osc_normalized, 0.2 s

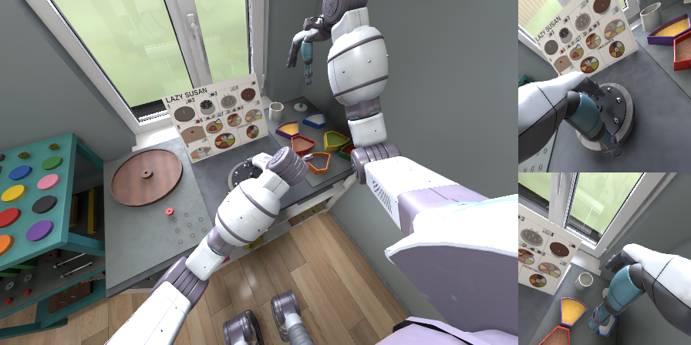R 808 -437 323, -1 0 -100, 100 0 -1, 119, tips 21 -14 152, 30 130 154, 6 130 155. L 542 -183 70, 0 2 -100, -96 -28 0, 117, tips 23 11 153, 32 -127 155, 9 -126 155. Base. Head -22 56. Camera 202 -26 673, 51 -20 -83, -37 -93 0

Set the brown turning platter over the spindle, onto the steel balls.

[0.000, 0.000, 0.000, 0.000, 0.000, 0.000, -1.00, 0.000, 0.000, 0.000, 0.000, 0.000, 0.000, 0.000, 0.000, 0.000, 0.000, 0.000, 0.000, 0.000, 0.000, 0.000, -1.00, 0.000, 0.000, 0.000, 0.000, -0.017, -0.004, 0.005, -0.027, -0.001, 0.000, 0.000, 0.000, 0.000, 0.000]
